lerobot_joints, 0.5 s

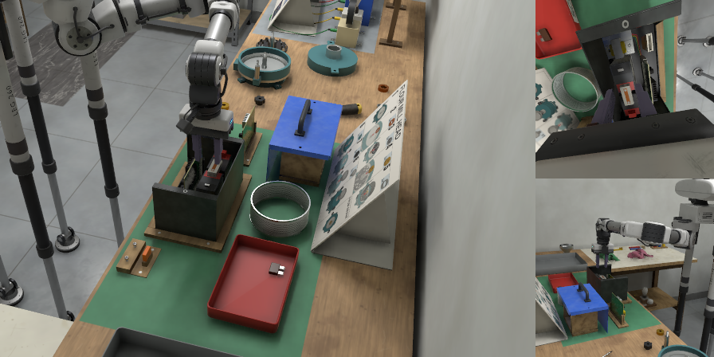R joints -48 102 88 119 81 85 7, 665 -87 174, 4 0 -100, -98 -22 -4, 36. Torso joints 641. Base. Camera 1191 -964 967, -30 71 -64, 90 44 7
{"j1.pos": -48.3, "j2.pos": 101.9, "j3.pos": 88.4, "j4.pos": 118.5, "j5.pos": 80.9, "j6.pos": 85.0, "j7.pos": 7.4, "grip.pos": 33, "t1.pos": 641.1, "forward.pos": 0.0, "left.pos": 0.0, "turn_left.pos": 0.0}

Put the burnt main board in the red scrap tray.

{"j1.pos": -56.8, "j2.pos": 101.6, "j3.pos": 87.4, "j4.pos": 130.0, "j5.pos": 79.6, "j6.pos": 84.2, "j7.pos": 4.1, "grip.pos": 33, "t1.pos": 641.1, "forward.pos": -0.1, "left.pos": 0.0, "turn_left.pos": 0.0}
